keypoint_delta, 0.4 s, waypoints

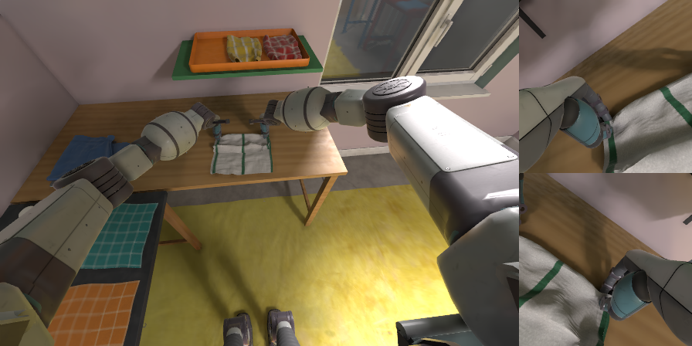R 29 730 775, 0 100 -2, -10 2 99, 1, tips 22 51 150, 30 71 153, 6 74 153. L -223 730 762, 1 100 -1, 10 -1 -99, 3, tips 22 -50 151, 30 -73 153, 6 -74 153. Base. Head -6 54. Camera 749, 0 81 58, 100 0 0

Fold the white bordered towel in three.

R501506499501500493499500506t499494502i500501501m500501501 L500507499501500494499500506t500505502i500499501m500500500 B500500500 E500500
